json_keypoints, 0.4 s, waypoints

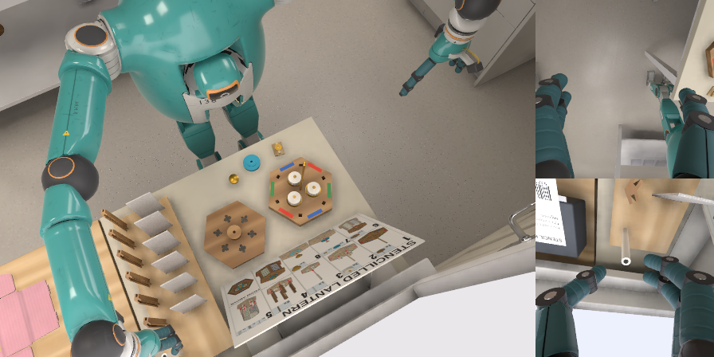R 662 -388 1040, 16 3 -99, -22 98 0, 44, tips 0 -31 145, 12 30 147, -12 30 147. L 416 433 1107, 0 0 -100, 0 -100 0, 126, tips 0 75 145, 12 -74 147, -12 -74 147. Base. Camera 733 -149 1885, -33 15 -93, 47 88 -3
{"right": {"points": [643.2, -391.8, 1158.0, 668.9, -419.0, 1039.6, 654.7, -356.6, 1039.4], "thumb": [0.0, -31.1, 145.3], "index": [11.5, 30.2, 146.5], "middle": [-11.5, 29.8, 147.0]}, "left": {"points": [416.6, 432.3, 1227.0, 416.2, 359.6, 1106.8, 416.3, 505.7, 1107.2], "thumb": [0.0, 75.1, 145.4], "index": [11.5, -74.1, 146.5], "middle": [-11.5, -74.1, 146.5]}, "base": [0.0, 0.0, 0.000]}

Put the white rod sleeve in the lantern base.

{"right": {"points": [644.9, -391.4, 1117.7, 669.4, -413.1, 999.3, 657.7, -361.8, 999.2], "thumb": [0.0, -26.9, 145.3], "index": [11.5, 25.9, 146.5], "middle": [-11.5, 24.8, 146.9]}, "left": {"points": [416.2, 432.6, 1226.8, 416.3, 359.5, 1106.9, 416.3, 505.6, 1106.8]}, "base": [-0.2, 0.1, 0.000]}
